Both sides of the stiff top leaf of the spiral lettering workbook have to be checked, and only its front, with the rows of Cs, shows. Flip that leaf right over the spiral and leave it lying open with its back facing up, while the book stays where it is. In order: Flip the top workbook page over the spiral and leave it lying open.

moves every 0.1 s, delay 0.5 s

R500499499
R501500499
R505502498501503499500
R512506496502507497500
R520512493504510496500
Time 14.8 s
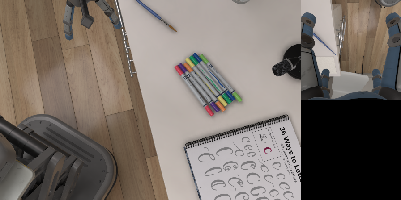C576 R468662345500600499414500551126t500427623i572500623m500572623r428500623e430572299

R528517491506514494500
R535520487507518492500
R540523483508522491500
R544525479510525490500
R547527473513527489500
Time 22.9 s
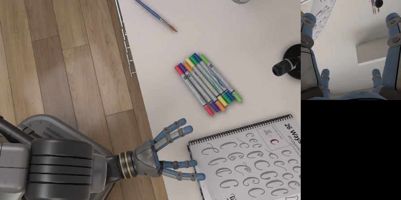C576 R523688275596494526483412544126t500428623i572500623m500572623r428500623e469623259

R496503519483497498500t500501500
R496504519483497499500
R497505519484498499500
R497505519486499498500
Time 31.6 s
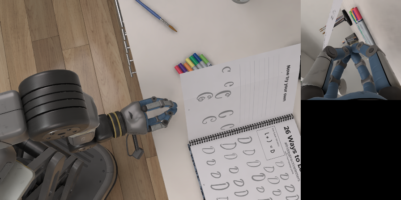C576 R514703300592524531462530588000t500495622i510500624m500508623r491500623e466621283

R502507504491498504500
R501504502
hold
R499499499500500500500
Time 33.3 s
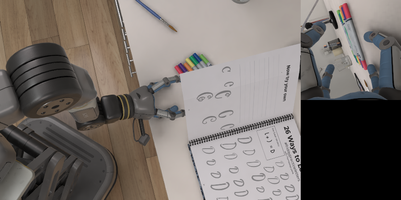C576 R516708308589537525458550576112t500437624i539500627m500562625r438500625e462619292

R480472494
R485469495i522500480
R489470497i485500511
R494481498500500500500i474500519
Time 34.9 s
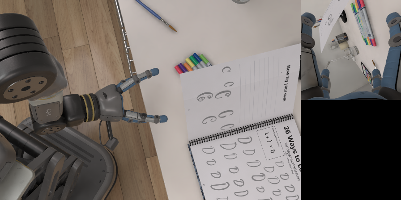C576 R500689303589536526459545579126t500427623i573500623m500573623r427500623e458600293

R516501493518504497500
R517502494518504497500
R517502494518504497500
R518501495517504497500
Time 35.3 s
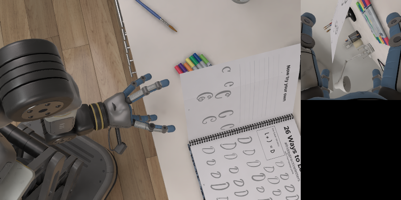C576 R506690300592525529465524591126t500427623i573500623m500573623r427500623e462607288

R518500496514503498500
R519500499510502499500
R518499501506502499500
R516499502
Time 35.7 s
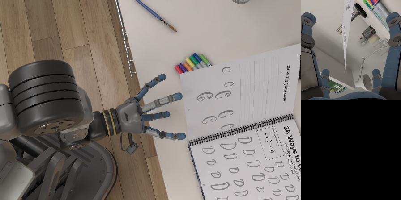C576 R514691298595513528471500596126t500427623i573500623m500573623r427500623e465614284

R513499503
R508499501500500500500
R502498500
hold
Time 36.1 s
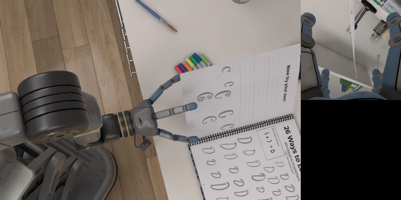C576 R522691297596506526475482595126t500427623i573500623m500573623r427500623e466619282

hold
Rt500499500i498500500m500500499r501500500
Rt500500499i490500503m500492502r511500503
Rt500515505i483500505m500483505r517500505
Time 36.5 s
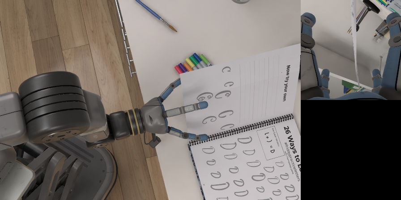C576 R527691298597505526476481595126t500427623i573500623m500573623r427500623e466620282

Rt500526507i483500504m500483504r517500504
Rt500526506i483500503m500483503r517500503
Rt500527503i483500502m500483502r517500502
Rt500527500i483500501m500483501r517500501
Rt500527497i483500500m500483500r517500500
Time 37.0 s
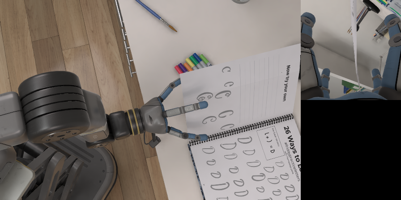C576 R527691298597505526476481595126t500427623i568500624m500569624r432500624e466620282

Rt500528494i483500499m500483499r517500499
Rt500526491i483500498m500483498r517500498
Ri485500498m500485498r516500497
Ri486500498m500486498r515500497
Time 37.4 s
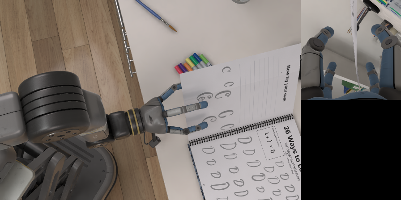C576 R527691298597505526476481595077t500459630i548500628m500549628r452500628e466620282

Ri487500497m500487497r513500496
Ri487500497m500488497r512500497
Ri488500496m500488496r512500496
Ri488500496m500489497r511500497
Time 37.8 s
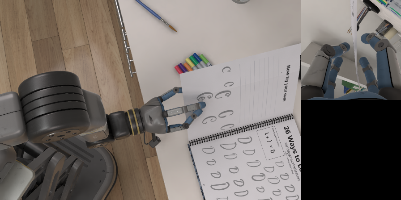C576 R527691298597505526476481595024t500492623i529500627m500530627r471500627e466620282

Rt500501499i488500495m500489496r510500496
Rt500503497i487500494m500489496r508500497
Rt500505496i486500493m500489495
Rt500506496i488500493
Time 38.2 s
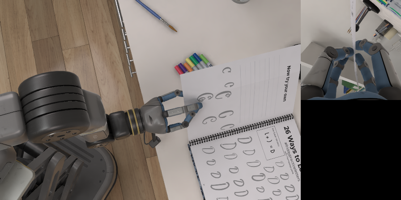C576 R527691298597505526476481595004t500498620i515500625m500516624r486500624e466620282

Rt500507497i489499494m499491496
Ri489499494m499492496
hold
hold
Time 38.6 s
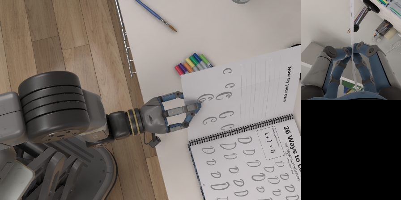C576 R527691298597505526476481595000t500496620i509500623m500509623r491500623e466620282

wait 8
R499498495503499501500
R498496491506499501500
R496495488507499502500
R495495486507498502500
R494496486507498502500
R493496485506497501500
R491497484504496501500
R490498483503496501500
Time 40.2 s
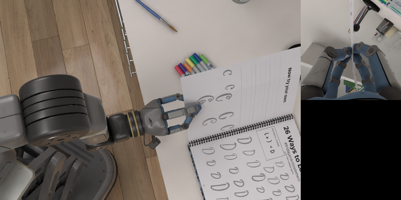C576 R526690296596505527475477594000t500497621i509500623m500510623r491500623e467620280

R490499484502496501500
R491500486501497501500
R492500490499497500500
R493501494498497500500
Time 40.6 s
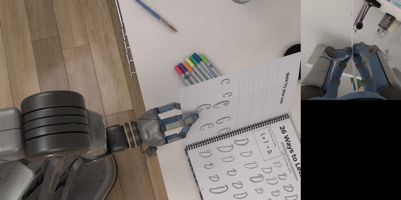C576 R524689291595505530473467590000t500497621i509500623m500510623r491500623e468618273

R493502497496498500500
R494502499494499499500
R496502500496499499500
hold
